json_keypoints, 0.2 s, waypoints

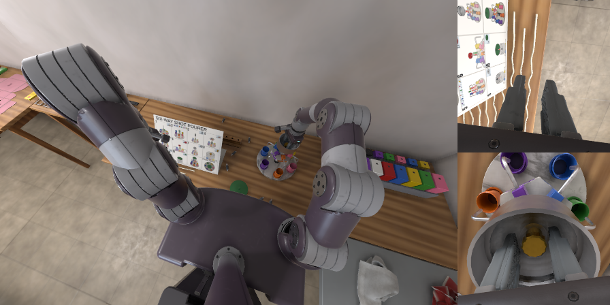R 515 -155 220, 0 0 -100, 90 44 0, 36. L 232 416 327, 0 0 -100, -100 8 0, 22. Base. Camera 5 20 918, 47 14 -87, 29 -96 0
{"right": {"points": [515.9, -155.5, 340.4, 490.3, -167.5, 220.5, 540.7, -142.9, 220.4]}, "left": {"points": [231.8, 416.0, 447.5, 211.2, 417.4, 327.4, 253.2, 413.9, 327.6]}, "base": [0.0, 0.0, 0.000]}

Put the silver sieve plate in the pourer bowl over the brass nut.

{"right": {"points": [515.4, -156.4, 358.0, 489.9, -168.3, 238.0, 540.3, -143.7, 238.0]}, "left": {"points": [231.6, 415.9, 447.5, 211.1, 417.3, 327.4, 253.2, 413.9, 327.6]}, "base": [0.2, 0.2, 0.000]}
